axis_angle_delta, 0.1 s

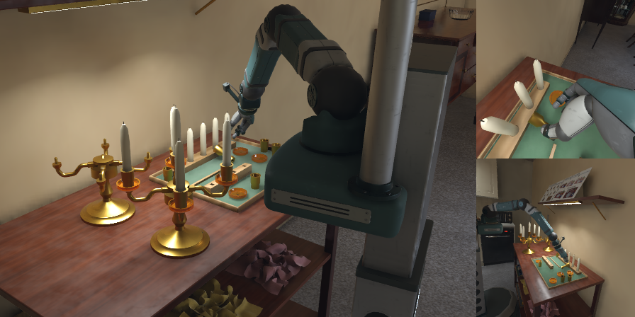R 548 -528 865, 54 20 -82, -16 -93 -33, 24, tips 15 20 124, 15 74 125, 6 43 74. Base. Camera -178 981 1503, 38 -83 -40, -90 -43 2

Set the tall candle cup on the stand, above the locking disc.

position: 1.2 -0.6 -2.8; rotation: 0.20 -0.57 -0.80 0.9; gripper: 2.4; thumb: 0.0 0.0 0.0; index: 0.0 0.0 0.0; middle: 0.0 0.0 0.0
base: 0.0 0.0 0.0
